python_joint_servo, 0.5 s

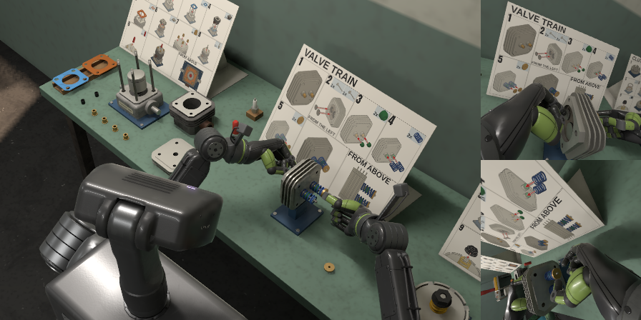R joints 51 27 -48 90 76 -51 107, 570 26 113, -1 100 -6, 65 -4 -76, 18, tips 17 24 106, 17 70 108, 7 44 74, -10 40 65, -21 39 59. L joints 30 16 -4 102 48 -73 45, 577 123 115, 13 -82 -56, -99 -16 1, 0, tips 21 -44 80, 17 -51 126, 6 -44 74, -10 -40 66, -22 -39 60. Torso joints 374. Base. Camera -231 -403 1127, 53 46 -71, 65 -76 0
right.servo_j([0.887, 0.469, -0.836, 1.563, 1.319, -0.899, 1.866])
right.gripper.move(0.018)
right.move_thumb(0.017, 0.024, 0.106)
right.move_index(0.017, 0.070, 0.108)
right.move_middle(0.007, 0.044, 0.074)
right.move_ring(-0.010, 0.040, 0.065)
right.move_little(-0.021, 0.039, 0.059)
left.servo_j([0.529, 0.273, -0.070, 1.787, 0.829, -1.270, 0.792])
left.gripper.move(0.000)
left.move_thumb(0.021, -0.044, 0.080)
left.move_index(0.017, -0.051, 0.126)
left.move_middle(0.006, -0.044, 0.074)
left.move_ring(-0.010, -0.040, 0.066)
left.move_little(-0.022, -0.039, 0.060)
torso.move(0.374)
base.move(0.000, 0.000, 0.000)

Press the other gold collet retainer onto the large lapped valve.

right.servo_j([0.876, 0.495, -0.820, 1.574, 1.344, -0.905, 1.844])
right.move_index(0.016, 0.071, 0.108)
right.move_ring(-0.010, 0.041, 0.066)
left.servo_j([0.527, 0.274, -0.070, 1.795, 0.832, -1.273, 0.794])
left.move_index(0.020, -0.035, 0.119)
left.move_ring(-0.010, -0.040, 0.067)
